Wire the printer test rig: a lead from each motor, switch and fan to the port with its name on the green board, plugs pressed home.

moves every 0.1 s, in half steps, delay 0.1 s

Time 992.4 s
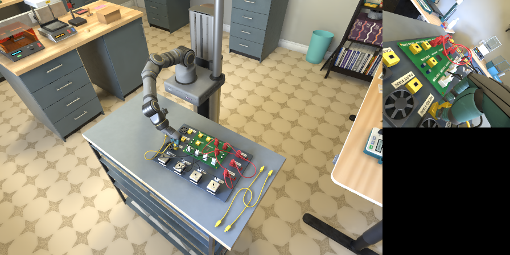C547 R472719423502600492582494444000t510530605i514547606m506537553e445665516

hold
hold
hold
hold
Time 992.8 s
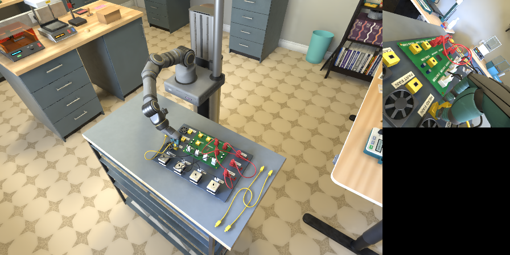C547 R472719423502600492582494444000t510530605i514547606m506537553e445665516

R497512500t505524491i504476489
R497510500t505522492i504477490
R497508500t505521492i504478491
R497504500t504520493i503479492
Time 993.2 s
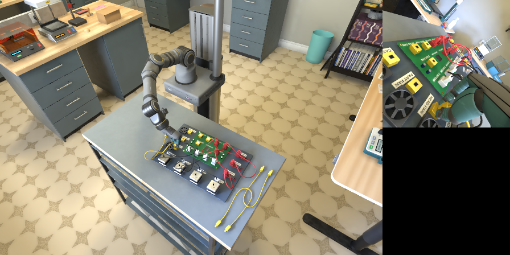C547 R472719423502600492583494444000t510530605i514547606m506537553e445665516

Ri504480492
Rt504519493
hold
hold
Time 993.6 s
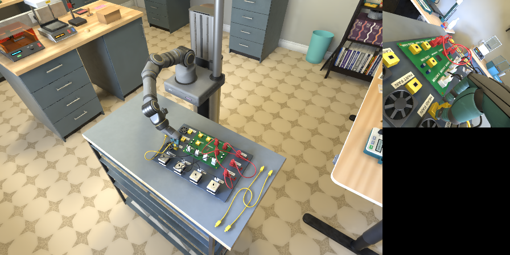C547 R472719423502600493583495444001t510529605i513547606m506537553e445665516

hold
R497500500
hold
hold
hold
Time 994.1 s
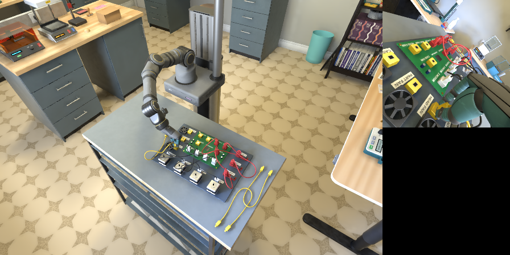C547 R472718422502600493583495444001t510529605i513547606m506537553e445665516

R498498501
hold
hold
hold
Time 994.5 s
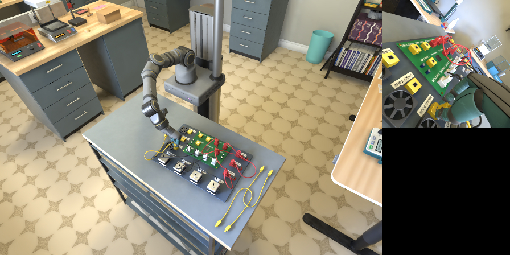C547 R472718423502600493583495444001t510529605i513547606m506537553e445665516

hold
Rt504517495i503483494
R498500501t503507497i501493497m500499504
Rt503497499i500505499m500501506
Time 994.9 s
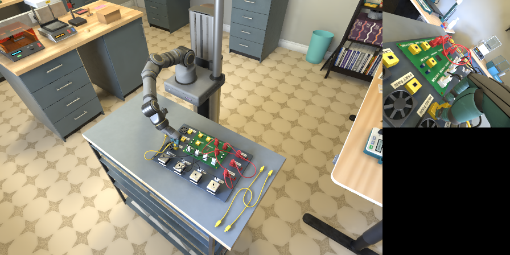C547 R472718422502600493583495444001t510529605i513547607m506537553e445665516

Rt502493499i499511499m500499509
Rt502492499i499510498m499500508
Rt501494500m499500507
Rt500498500i500502500
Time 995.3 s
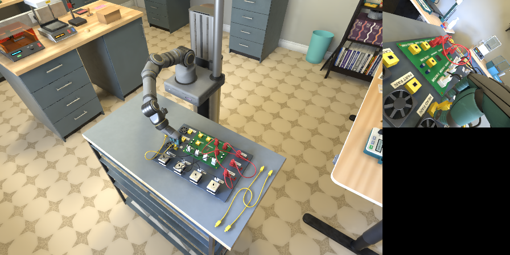C547 R471718423502600493582495444009t512524604i513555605m506536560e445665516

Rm500500504
R500502500500502500500
R500504500500504503500i500498500m500500502
R498502501499508506500i500499500
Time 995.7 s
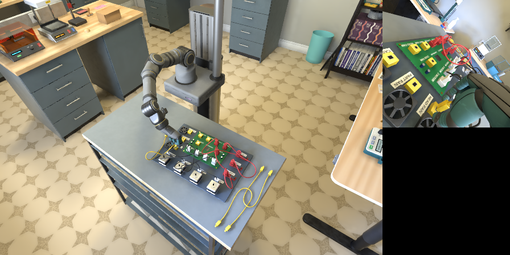C547 R471718422502600493582494444013t513522604i513558605m505536564e445665516

R498498501499510508500i500499500
R498496501500512510500
R497494500500512510500m500501500
hold
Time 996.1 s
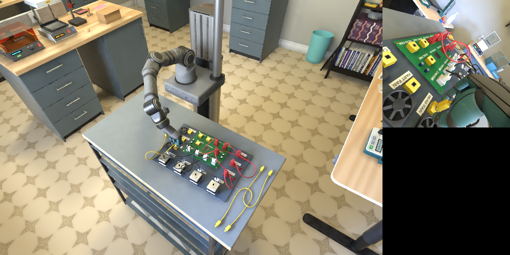C547 R471718422497600492579498439012t513522604i513557605m505536564e445662517

R497496500498504504500
Rm500500499
hold
hold
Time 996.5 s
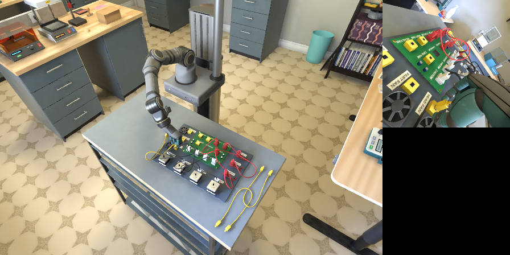C547 R471717422493599492577500436012t513522604i513557605m505537563e446659518

hold
R500494500500498500500
R503492500500496500500
R503488500
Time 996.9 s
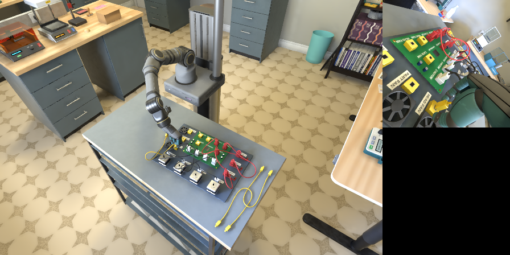C547 R471717422493599492577500437012t513522604i513557605m505537563e446659518

R503490500502496499500
R500492500502496499500
R500496500
hold
